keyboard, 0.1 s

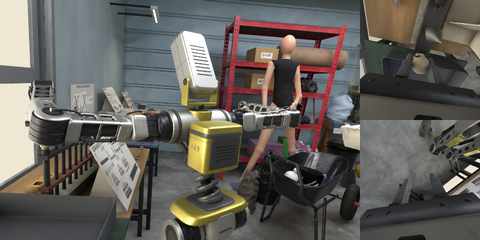R 340 321 1281, -24 95 -20, -35 -28 -89, 45. L -476 269 798, 0 100 0, 100 0 4, 35. Base. Camera 541, 1 17 99, 100 -7 0

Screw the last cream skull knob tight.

L> e12 x13
